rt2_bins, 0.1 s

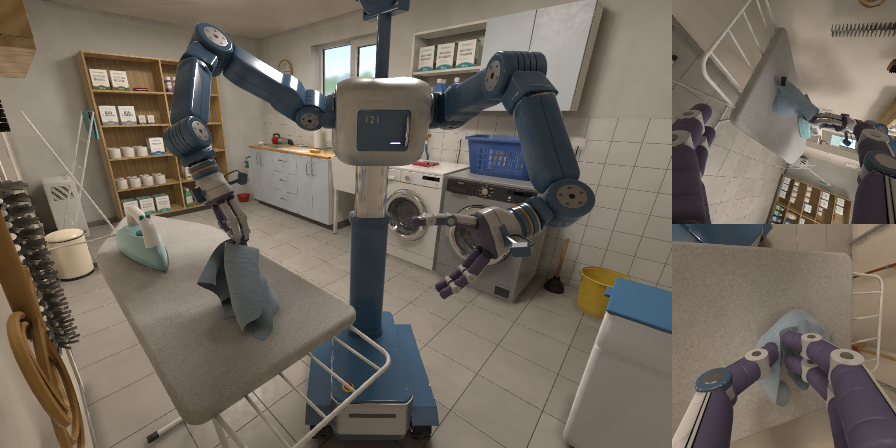R 509 -361 1029, 11 39 -92, 69 64 35, 0, tips 0 -11 146, 12 6 147, -12 6 147. L 651 37 1052, 5 -91 -40, 1 -40 92, 126, tips 0 76 146, 12 -74 147, -12 -74 147. Camera 1152 -136 1296, -94 -1 -34, -1 100 0

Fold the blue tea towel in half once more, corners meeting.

0 127 127 128 128 128 128 255 128 128 128 128 128 128 128 128 128 128 128 128 128 128 128 0 128 128 128 128 128 128 128 128 128
